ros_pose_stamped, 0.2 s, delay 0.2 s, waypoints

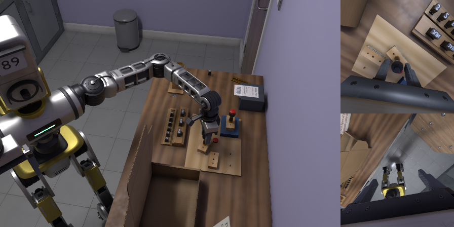R 374 -151 449, 0 0 -100, 0 -100 0, 110. L 381 517 81, 0 0 -100, -87 49 0, 40. Base. Camera 876 -105 1057, -52 45 -73, 66 75 0
right_pose: {position: {x: 0.3742, y: -0.1512, z: 0.4492}, orientation: {x: -1.000, y: 0.000, z: 0.000, w: 0.000}}
right_gripper: {position: 0.1100}
left_pose: {position: {x: 0.3808, y: 0.5172, z: 0.0811}, orientation: {x: 0.507, y: -0.862, z: 0.002, w: 0.001}}
left_gripper: {position: 0.0404}
base: {forward: 0.0000, left: 0.0000, turn_left: 0.000}

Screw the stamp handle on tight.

left_pose: {position: {x: 0.3804, y: 0.5171, z: 0.0807}, orientation: {x: 0.819, y: -0.574, z: 0.002, w: 0.000}}
base: {forward: 0.0000, left: 0.0000, turn_left: -0.001}
